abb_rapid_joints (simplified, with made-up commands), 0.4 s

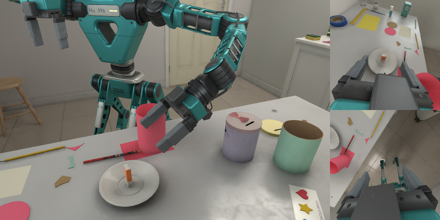R joints 108 9 -86 87 -72 98 -100, 409 27 298, 0 0 -100, 0 -100 0, 94. L joints 41 80 -52 83 136 -43 -69, 519 422 143, 62 -55 -56, -67 -74 0, 94. Torso joints 136. Camera 892 611 439, -80 -34 -49, -39 92 -1
T_ROB_R: MoveAbsJ [108.1,9.3,-85.6,86.9,-72.4,98.0,-100.4], v10, fine, tool0;
T_ROB_R: g_MoveTo 94.0;
T_ROB_L: MoveAbsJ [40.8,80.3,-52.1,83.3,135.9,-43.4,-68.9], v10, fine, tool0;
T_ROB_L: g_MoveTo 94.0;
Set_torso [136.1];

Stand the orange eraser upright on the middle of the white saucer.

Stop;
